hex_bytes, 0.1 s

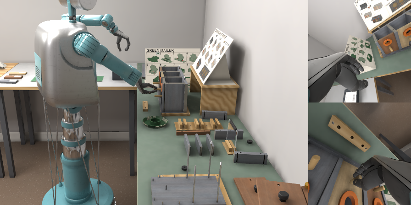R 16 693 2031, 99 12 9, -14 93 34, 3, tips 15 36 124, 25 52 126, 6 56 126. L -204 486 2264, 0 100 0, -88 0 -47, 29, tips 15 -25 124, 24 -68 125, 6 -69 125. Base. Camera 788, 1 36 93, 100 -2 0

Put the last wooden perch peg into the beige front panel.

8017FF7F9800800800F20800800800803812802800817802800800800800800800B42800800800800800800800800800800800800
